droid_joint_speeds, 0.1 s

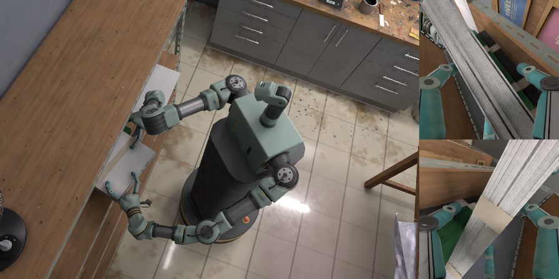R joints 93 -6 134 120 86 143 -31, 518 -297 891, 80 42 -42, 37 20 91, 111, tips 0 -63 147, 55 32 147, -55 32 146. L joints 67 11 -84 47 -44 61 68, 607 -108 889, -3 -96 -28, 1 28 -96, 111, tips 0 63 147, 55 -32 147, -55 -32 146. Torso joints 498. Camera 685 404 2428, -31 -32 -89, -88 45 15

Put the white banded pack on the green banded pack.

[0.35, 0.40, 0.19, 0.42, -0.57, 0.00, -0.68, 0.24, 0.000, 0.000, 0.000, 0.000, 0.000, 0.000, 0.000, 0.000, 0.000, 0.02, 0.28, 0.01, 0.20, -0.01, 0.10, -0.03, 0.23, 0.000, 0.000, 0.000, 0.000, 0.000, 0.000, -0.013, -0.008, 0.000, 0.000]
